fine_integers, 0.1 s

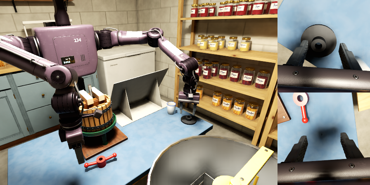R 549 -150 153, 0 0 -100, 98 -20 0, 64. L 532 472 68, -1 -1 -100, -80 -59 1, 60. Base. Camera 1048 -224 584, -75 52 -41, 59 81 -5
54943,-15039,15269,-24275,-19877,28,6401,53236,47211,6808,27952,-14119,-102,6005,0,0,0

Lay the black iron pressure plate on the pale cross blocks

54935,-15075,15260,-24265,-19868,21,6401,53740,48474,5834,27788,-14545,-23,6005,1,-7,-3
